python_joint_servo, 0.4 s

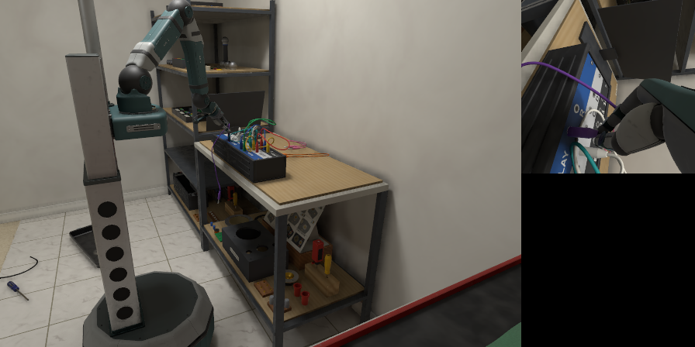R joints -31 39 134 -45 -47, 488 237 945, 56 -18 -81, 40 91 7, 0, tips 13 41 125, 16 55 126, 6 44 66. Torso joints 734. Base. Camera -73 -1338 1339, 40 85 -35, 91 -42 0
arm.servo_j([-0.534, 0.674, 2.333, -0.786, -0.816])
arm.gripper.move(0.000)
arm.move_thumb(0.013, 0.041, 0.125)
arm.move_index(0.016, 0.055, 0.126)
arm.move_middle(0.006, 0.044, 0.066)
torso.move(0.734)
base.move(0.000, 0.000, 0.000)

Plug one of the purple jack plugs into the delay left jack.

arm.servo_j([-0.530, 0.705, 2.320, -0.784, -0.819])
arm.move_thumb(0.016, 0.051, 0.121)
arm.move_index(0.018, 0.041, 0.122)
arm.move_middle(0.006, 0.043, 0.069)
